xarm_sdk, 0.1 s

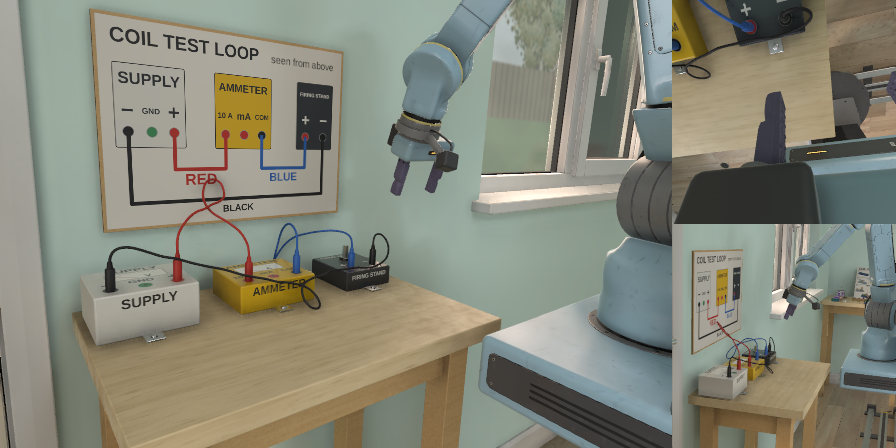R 405 155 183, 34 -1 -94, 1 -100 1, 72. Camera -141 685 264, 79 -58 -19, -59 -81 4
arm.set_servo_cartesian([404.9, 154.8, 183.5, 179.4, -19.6, 0.6])
arm.set_gripper_position(849)

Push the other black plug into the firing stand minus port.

finish()
